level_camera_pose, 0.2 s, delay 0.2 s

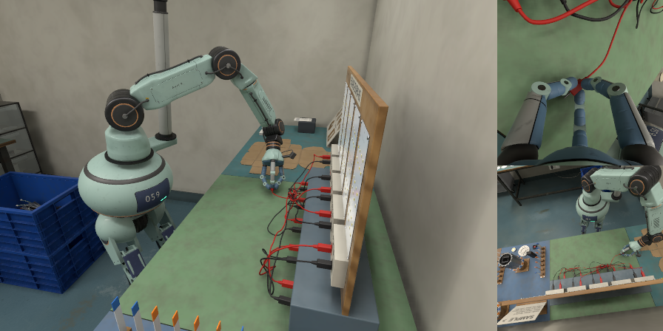R 91 525 992, -5 75 -66, -90 -33 -30, 10, tips 0 -13 146, 9 6 144, -13 6 146. Base. Camera 556, 0 40 92, 100 1 0
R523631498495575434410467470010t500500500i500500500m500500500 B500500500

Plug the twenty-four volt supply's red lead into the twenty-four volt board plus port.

R522634497491577437409469474000t501508496i488494492m510492495
